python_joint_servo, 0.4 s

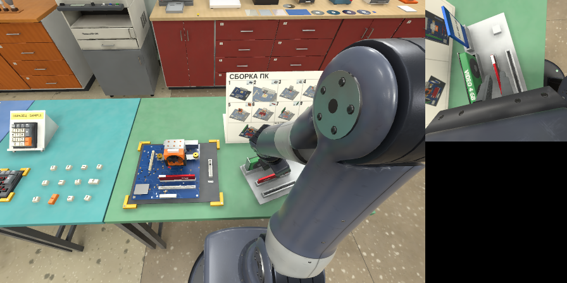R joints -3 17 125 -44 37 108, 359 -79 98, 16 -41 -90, -94 -35 -1, 20. Torso joints 510. Base. Head 0 52. Camera 15 153 688, 62 0 -79, 0 -100 0
arm.servo_j([-0.050, 0.299, 2.179, -0.766, 0.653, 1.887])
arm.gripper.move(0.020)
torso.move(0.510)
base.move(0.000, 0.000, 0.000)
head.move(-0.002, 0.907)

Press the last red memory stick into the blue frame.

arm.servo_j([-0.057, 0.376, 2.188, -0.866, 0.613, 2.006])
